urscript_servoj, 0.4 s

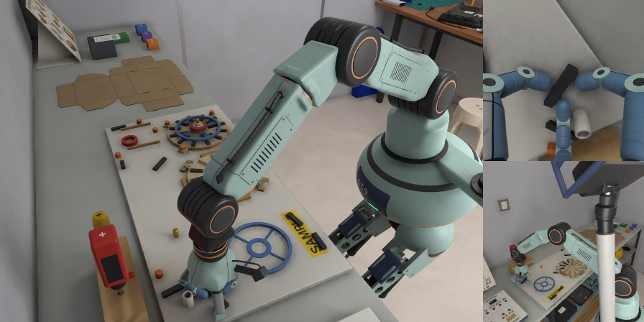R joints -21 48 70 -4 53 -3, 558 224 12, 0 1 -100, 90 43 1, 30, tips 0 -23 132, 20 12 132, -20 11 132. Torso joints 224. Base. Camera 644 650 678, -25 -76 -60, -95 32 0
servoj([-0.3637, 0.8306, 1.2235, -0.0691, 0.9222, -0.0442])
rq_move(202)
set_thumb([0.000, -0.023, 0.132])
set_index([0.020, 0.012, 0.132])
set_middle([-0.020, 0.011, 0.132])
set_torso([0.224])
set_base([0.000, 0.000, 0.0000])

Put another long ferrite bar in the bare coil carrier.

rq_move(223)
set_thumb([0.000, -0.016, 0.132])
set_index([0.014, 0.009, 0.132])
set_middle([-0.013, 0.008, 0.133])
